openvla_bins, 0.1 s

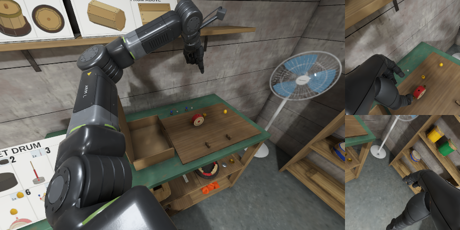R 446 217 236, 2 78 63, 74 -43 51, 96, tips 15 -12 123, 21 106 124, 4 106 125, -13 107 122, -28 104 102. L 130 -213 560, 35 75 56, -1 60 -80, 26, tips 15 -18 125, 15 -75 126, 7 -43 74, -10 -40 66, -21 -39 60. Base. Head 48 38. Camera 602, -2 -78 -63

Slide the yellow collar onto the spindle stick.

128 128 128 128 128 128 255 128 128 128 128 128 128 128 128 128 128 128 128 128 128 128 130 130 132 127 126 129 70 128 128 128 128 128 128 128 128 128 128 128 128 128 128 128 128 128 128 128 128
